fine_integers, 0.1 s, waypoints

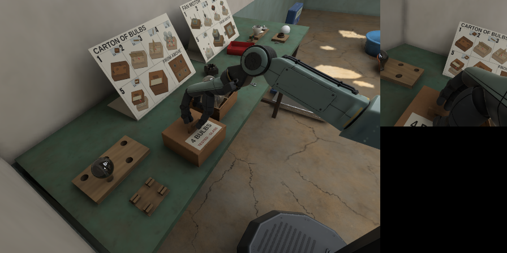R 541 47 100, 7 34 -94, 100 -4 6, 22, tips 20 36 149, 31 76 150, 8 77 149, -13 48 79. Camera 246 413 546, 46 -54 -71, -80 -60 -6
54053,4747,9960,-20885,-20240,-4351,2152,1985,3577,14892,3050,7618,14963,815,7658,14948,-1341,4848,7943

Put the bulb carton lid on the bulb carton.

54058,4750,8929,-20922,-20162,-4412,2151,1966,3498,14881,3105,7660,14948,814,7690,14930,-1342,4848,7932
